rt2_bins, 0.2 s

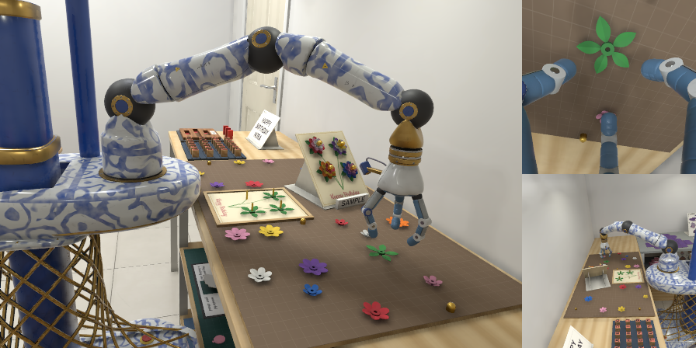R 583 -338 72, 4 -4 -100, 98 -20 4, 67, tips 0 -42 147, 36 21 146, -36 21 146. Base. Camera 108 -894 402, 29 90 -32, 96 -28 7

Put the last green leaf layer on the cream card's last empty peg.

0 128 127 126 134 132 116 134 128 128 128 128 128 128 128 128 128 128 128 128
